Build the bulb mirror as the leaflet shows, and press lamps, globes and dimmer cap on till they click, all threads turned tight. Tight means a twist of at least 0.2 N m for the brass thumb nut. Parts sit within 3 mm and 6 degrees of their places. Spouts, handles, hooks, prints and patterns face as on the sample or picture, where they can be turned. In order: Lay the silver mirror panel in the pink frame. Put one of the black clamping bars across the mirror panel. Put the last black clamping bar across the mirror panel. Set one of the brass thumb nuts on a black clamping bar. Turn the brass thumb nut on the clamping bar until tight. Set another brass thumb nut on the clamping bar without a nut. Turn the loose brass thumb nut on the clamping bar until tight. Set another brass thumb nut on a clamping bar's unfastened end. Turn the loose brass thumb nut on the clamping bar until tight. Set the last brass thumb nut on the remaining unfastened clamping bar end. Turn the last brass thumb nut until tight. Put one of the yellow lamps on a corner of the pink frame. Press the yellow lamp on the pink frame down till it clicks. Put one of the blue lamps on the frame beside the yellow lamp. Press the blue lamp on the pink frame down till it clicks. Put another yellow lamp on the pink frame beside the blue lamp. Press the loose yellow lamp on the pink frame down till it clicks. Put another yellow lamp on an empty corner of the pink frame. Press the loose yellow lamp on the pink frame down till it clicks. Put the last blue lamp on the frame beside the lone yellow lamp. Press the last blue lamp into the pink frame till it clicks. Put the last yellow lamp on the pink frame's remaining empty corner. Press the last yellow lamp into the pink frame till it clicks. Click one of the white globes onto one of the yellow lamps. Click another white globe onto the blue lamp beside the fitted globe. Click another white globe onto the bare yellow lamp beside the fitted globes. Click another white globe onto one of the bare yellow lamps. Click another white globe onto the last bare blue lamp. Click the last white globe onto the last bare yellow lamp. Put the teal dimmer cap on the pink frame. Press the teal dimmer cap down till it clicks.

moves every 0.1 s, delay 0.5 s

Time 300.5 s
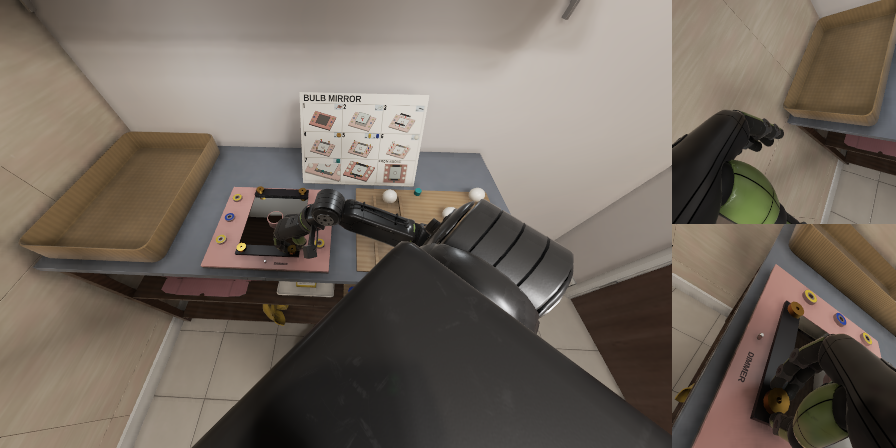C555 R470643329498600500402498518017t511532624i524564625m506563624r490541557l478541551e566612311 L378542261500600500569500428096t515512623i521394624m504394625r487393622l472396602e383530178 E456555

R499499497500513500500
R499499497500512500500
R499499497500508500500t516527489
hold
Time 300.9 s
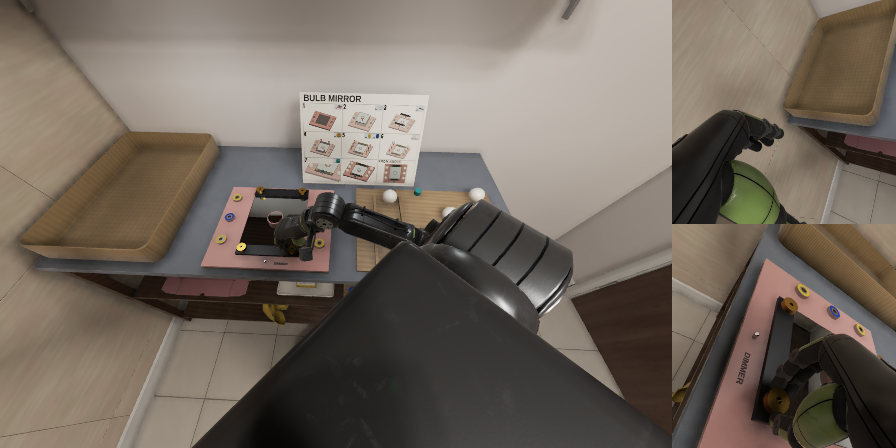C555 R470643329498600501404498528017t511532623i524565625m506563624r490542556l478542551e565614309 L378542261500600500569500428096t515512623i521394624m504394625r487393622l472396602e382530178 E456555

hold
R499499495499500500500i497484495m499495498
hold
Rt512525489i497483494m500498499
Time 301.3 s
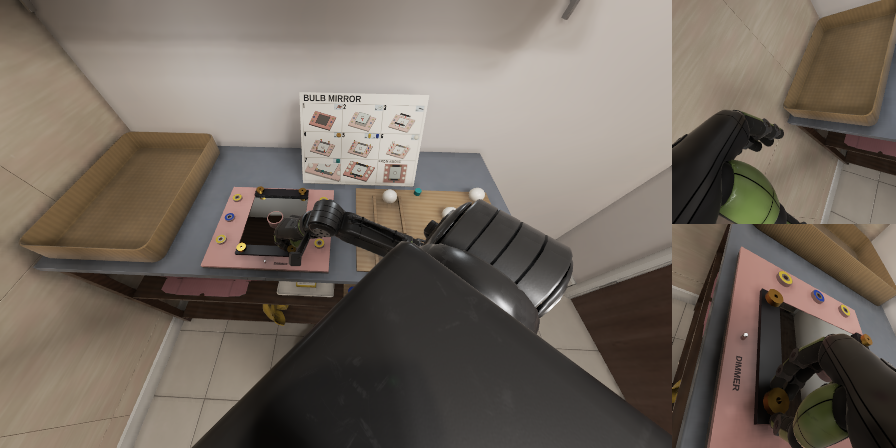C555 R470643329498600501411498545017t510532623i524564625m506562624r490543556l478542550e563617303 L378542261500600500569500428096t515512623i521394624m504394625r487393622l472396602e382530178 E456555

R500499499500500500500
Rt511524490i498480493m501501501
Rt510522491i498481494m500497498
Rt508521492
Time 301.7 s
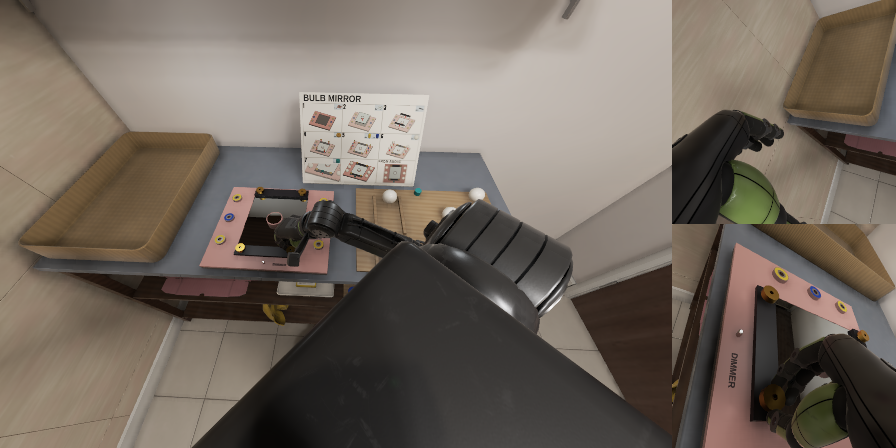C555 R470643329498600501411498546013t515534623i524567625m505556622r490543556l478542550e562618302 L378542261500600500569500428096t515512623i521394624m504394625r487393622l472396602e382530178 E456555

Rt505522491i498480493m500494497
hold
R499498496500497500500t502514495i498487496m500499500
R498498495499490499500t501502499i499497499m500502501
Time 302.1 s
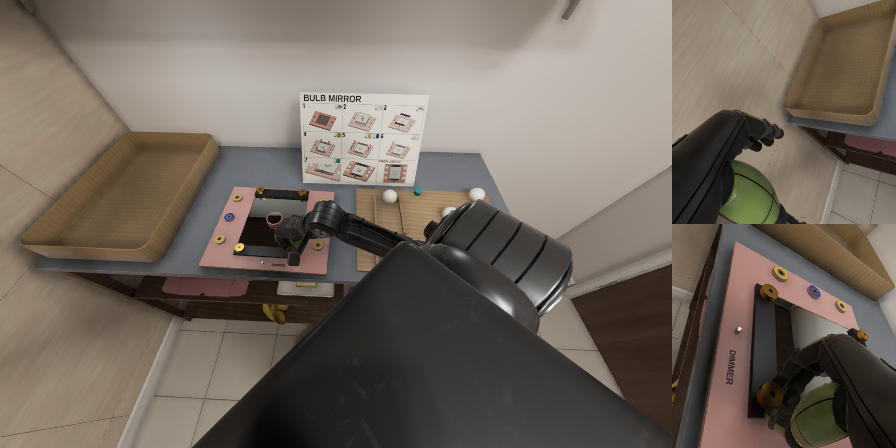C555 R470643330498600502412498547011t518535623i523567625m506556622r490543556l478542550e563618303 L378542261500600500569500428096t515512623i521394624m504394625r487393622l472396602e382530178 E456555

R498498495499482498500t501497500i500502500m500505501
R499498497499476499500t501495500i501503500m500506501
R500499497499473500500t501491501i501505500m500510502r500500501l500500501
R501499498500473500500t498489501i501504500m500511503r500499504l500498504
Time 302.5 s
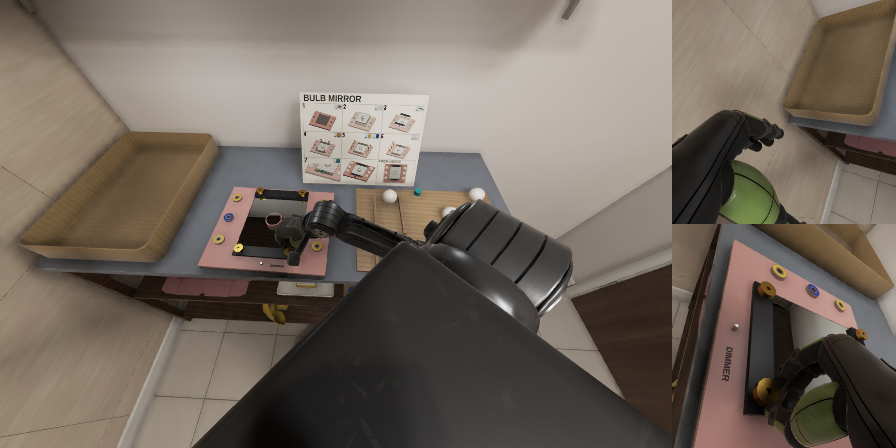C555 R470643330498600502412498547005t519538623i524566625m506550619r490543556l478542550e563618302 L378542261500600500569500428096t515512623i521394624m504394625r487393622l472396602e382531178 E456555

R501499500500477500500t497492501i500503499m500510503r500497505l501498506
R501499501500488500500t496496501m500508503r500498506l501499503
R502499500500496500500r500500504l501498503
R501499499r500500504l501498503
